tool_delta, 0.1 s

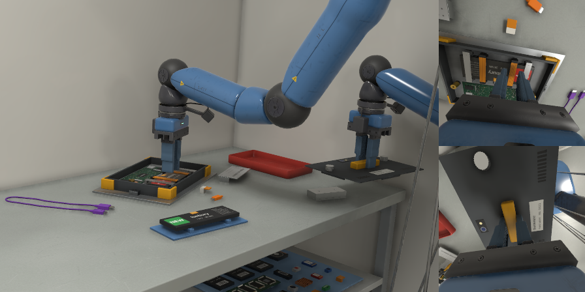R 380 363 1530, 0 100 0, 63 0 -77, 21. L -96 398 1516, 1 100 -1, -35 0 -94, 23. Base. Camera 1317, 1 22 98, 100 -6 0

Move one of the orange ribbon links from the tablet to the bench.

R500501499500500500479 L490503514500499500500 B500500500
